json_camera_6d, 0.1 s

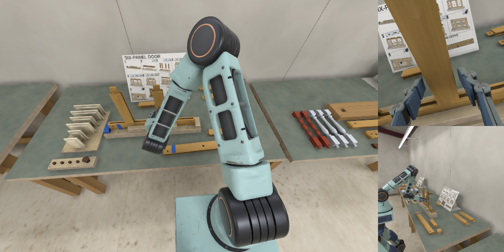R -144 -67 762, -7 -46 88, 100 -6 5, 64. Base. Camera 728, 0 -61 -79
{"arm": {"position": [-0.144, -0.067, 0.762], "rotation": [-0.032, -0.886, -0.463, 0.997, -0.062, 0.048], "gripper": 0.064}, "base": [0.000, 0.000, 0.000]}

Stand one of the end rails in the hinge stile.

{"arm": {"position": [-0.142, -0.058, 0.746], "rotation": [-0.032, -0.885, -0.464, 0.997, -0.062, 0.049], "gripper": 0.064}, "base": [0.000, 0.000, 0.000]}
